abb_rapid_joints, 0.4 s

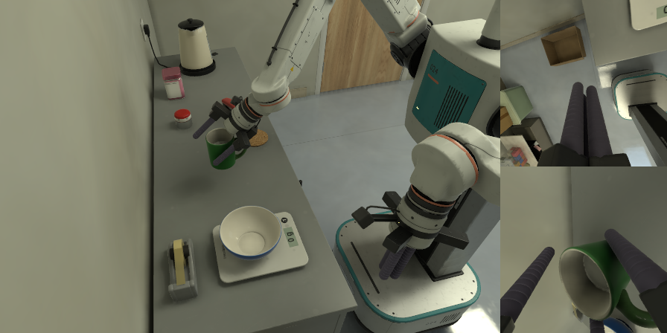R joints 142 0 25 102 78 42 127, 735 -115 947, 66 -21 -72, -60 -72 -35, 91. L joints 170 74 22 131 -52 -102 76, 471 366 974, 21 11 -97, -3 -99 -12, 8. Torso joints 645. Camera 758 614 1524, -13 -72 -68, -98 22 -4
T_ROB_R: MoveAbsJ [142.2,0.5,24.9,101.9,77.9,42.3,127.4], vmax, fine, tool0;
T_ROB_R: g_MoveTo 91.2;
T_ROB_L: MoveAbsJ [170.3,74.0,22.3,131.2,-52.1,-102.0,75.7], vmax, fine, tool0;
T_ROB_L: g_MoveTo 8.2;
Set_torso [645.4];

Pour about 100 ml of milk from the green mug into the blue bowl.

T_ROB_R: MoveAbsJ [143.3,3.3,31.9,105.5,76.0,33.6,123.8], vmax, fine, tool0;
T_ROB_R: g_MoveTo 81.5;
T_ROB_L: MoveAbsJ [170.3,74.1,22.2,131.3,-52.3,-102.0,75.8], vmax, fine, tool0;
T_ROB_L: g_MoveTo 0.1;
